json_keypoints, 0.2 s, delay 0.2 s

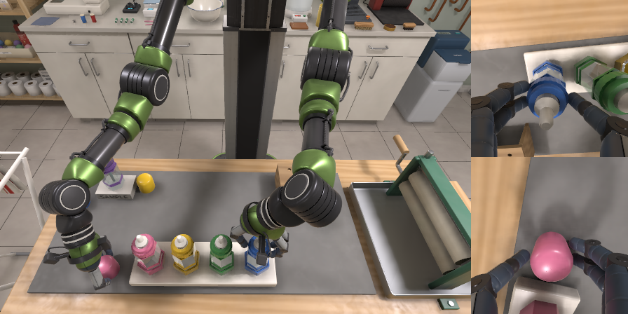R 755 -403 38, 0 0 -100, -93 -36 0, 52, tips 0 -35 145, 12 34 146, -12 34 146. L 737 -20 140, 0 1 -100, -19 -98 -1, 49, tips 0 32 145, 12 -34 146, -12 -34 146. Base. Camera 988 -83 734, -66 1 -75, 0 100 2
{"right": {"points": [754.8, -403.1, 158.1, 788.1, -389.9, 38.1, 721.4, -415.9, 38.1], "thumb": [0.0, -34.8, 144.9], "index": [11.5, 33.9, 146.4], "middle": [-11.5, 33.9, 146.4]}, "left": {"points": [737.4, -20.9, 259.6, 730.9, -54.3, 139.4, 743.8, 13.9, 139.8], "thumb": [0.0, 32.3, 144.9], "index": [11.5, -34.4, 146.4], "middle": [-11.5, -34.1, 146.5]}, "base": [0.0, 0.0, 0.000]}

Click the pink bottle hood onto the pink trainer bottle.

{"right": {"points": [754.2, -402.9, 151.1, 777.2, -394.1, 31.1, 731.6, -411.8, 31.0], "thumb": [0.0, -21.8, 142.4], "index": [11.5, 23.8, 144.5], "middle": [-11.5, 23.3, 144.5]}, "left": {"points": [737.3, -20.2, 259.9, 729.7, -58.7, 139.7, 744.7, 19.6, 140.1], "thumb": [0.0, 38.4, 144.9], "index": [11.5, -38.4, 146.3], "middle": [-11.5, -38.7, 146.5]}}
